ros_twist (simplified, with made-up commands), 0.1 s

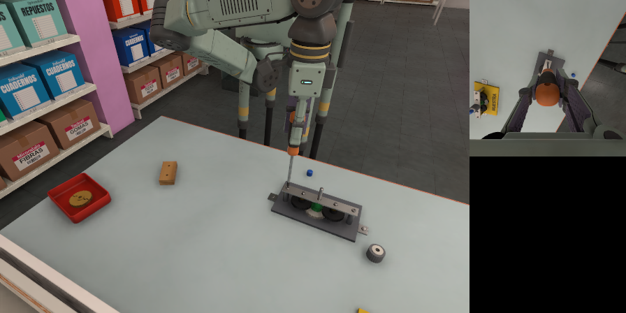R 553 275 214, 0 0 -100, -90 -43 0, 30. Base. Camera 1002 440 520, -64 -45 -63, -57 82 0

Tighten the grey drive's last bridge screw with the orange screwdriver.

twist: {linear: {x: 0.005, y: 0.006, z: -0.002}, angular: {x: -0.02, y: 0.07, z: 2.26}}
gripper: {position: 0.000}
cmd_vel: {linear: {x: 0.000, y: 0.000}, angular: {z: 0.00}}
